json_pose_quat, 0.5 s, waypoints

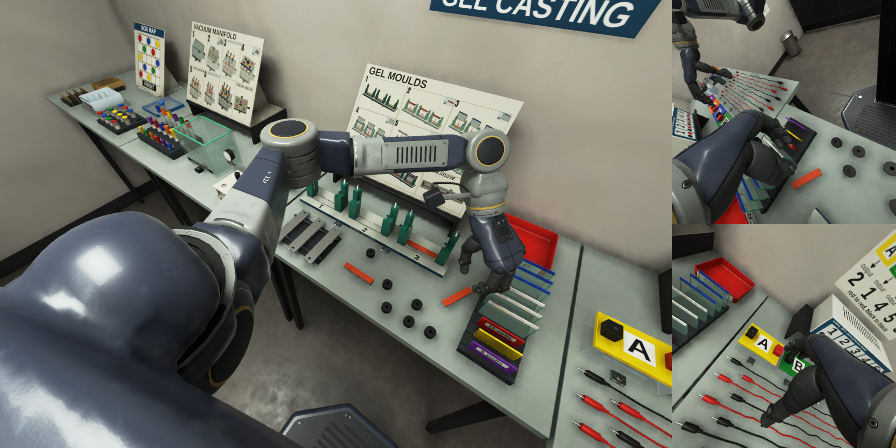R 452 -360 203, 0 0 -100, 100 0 0, 96, tips 15 -12 123, 21 106 124, 4 106 125, -13 107 122, -28 104 102. L 462 -5 163, -1 1 -100, 45 89 1, 24, tips 15 -27 124, 24 -66 125, 7 -66 125, -10 -40 66, -21 -39 59. Base. Head 37 49. Camera 96 46 617, 52 40 -75, 60 -80 0
{"right": {"position": [0.452, -0.360, 0.203], "rotation": [0.000, 0.707, 0.707, -0.002], "gripper": 0.096, "thumb": [0.015, -0.012, 0.123], "index": [0.021, 0.106, 0.124], "middle": [0.004, 0.106, 0.125], "ring": [-0.013, 0.107, 0.122], "little": [-0.028, 0.104, 0.102]}, "left": {"position": [0.462, -0.005, 0.163], "rotation": [0.004, -0.234, -0.972, -0.004], "gripper": 0.024, "thumb": [0.015, -0.027, 0.124], "index": [0.024, -0.066, 0.125], "middle": [0.007, -0.066, 0.125], "ring": [-0.010, -0.040, 0.066], "little": [-0.021, -0.039, 0.059]}, "base": [0.000, 0.000, 0.000], "head": [0.647, 0.850]}

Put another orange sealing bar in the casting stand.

{"left": {"position": [0.498, -0.004, 0.042], "rotation": [-0.003, -0.225, -0.974, 0.001], "index": [0.023, -0.066, 0.125]}}
